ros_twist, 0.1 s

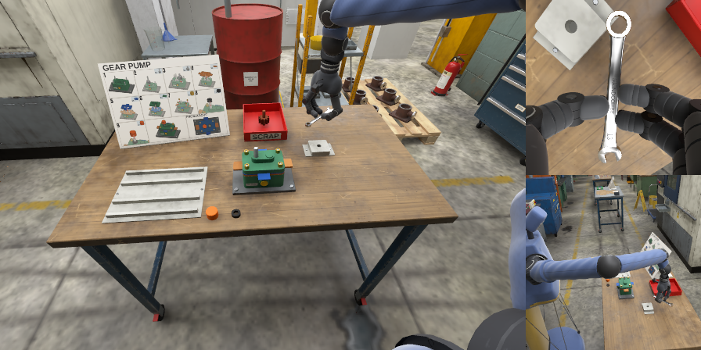R 887 -409 88, 2 0 -100, 83 55 1, 6, tips 0 -16 158, 15 13 159, -15 13 160. Base. Head -12 45. Camera 137 -24 586, 69 -15 -71, -21 -98 0

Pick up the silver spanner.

twist: {linear: {x: -0.085, y: 0.247, z: 0.081}, angular: {x: 0.01, y: 0.01, z: 0.40}}
gripper: {position: 0.000}
thumb: {thumb_x: 0.000, thumb_y: 0.000, thumb_z: 0.000}
index: {index_x: 0.000, index_y: 0.000, index_z: 0.000}
middle: {middle_x: 0.000, middle_y: 0.000, middle_z: 0.000}
cmd_vel: {linear: {x: 0.000, y: 0.000}, angular: {z: 0.00}}
head: {pan: 0.00, tilt: 0.00}
